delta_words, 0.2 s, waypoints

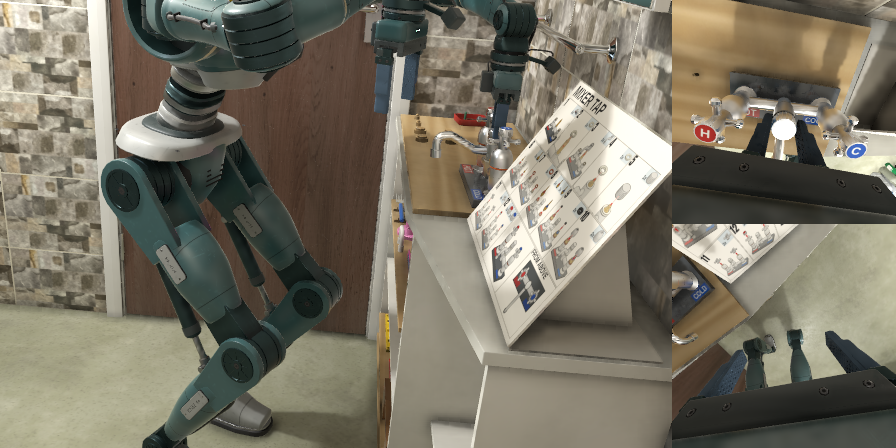R 111 235 1094, 0 100 0, -42 0 -91, 110. L 334 334 1309, 0 100 -1, -13 0 -99, 32. Base. Camera 1204, 3 38 92, 100 -7 0

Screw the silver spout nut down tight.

R right 0 L down 1 away 1 cw 28 close 11 B500500500
